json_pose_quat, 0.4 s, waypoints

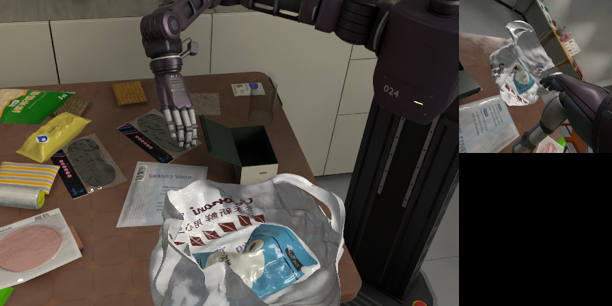R 476 -329 1001, 15 -6 -99, 35 94 0, 81, tips 13 -24 95, 18 103 96, 3 103 97, -11 104 94, -24 98 78. Base. Camera 1134 292 1720, -61 -45 -65, -63 78 6
{"arm": {"position": [0.476, -0.329, 1.001], "rotation": [0.079, 0.179, 0.981, -0.014], "gripper": 0.081, "thumb": [0.013, -0.024, 0.095], "index": [0.018, 0.103, 0.096], "middle": [0.003, 0.103, 0.097], "ring": [-0.011, 0.104, 0.094], "little": [-0.024, 0.098, 0.078]}, "base": [0.000, 0.000, 0.000]}

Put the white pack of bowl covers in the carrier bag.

{"arm": {"position": [0.472, -0.398, 0.955], "rotation": [0.076, 0.243, 0.967, -0.020], "index": [0.018, 0.103, 0.095], "little": [-0.024, 0.100, 0.076]}}
